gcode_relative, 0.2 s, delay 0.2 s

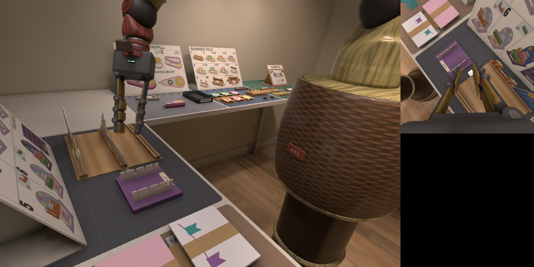R 629 -132 134, 18 39 -90, 92 -39 1, 30. Camera 669 389 356, -37 -83 -42, -93 37 8

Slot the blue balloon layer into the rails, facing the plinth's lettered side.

G91 G1 X10.7 Y-11.8 Z5.9 A-0.8 B-0.3 C15.9 S30.0
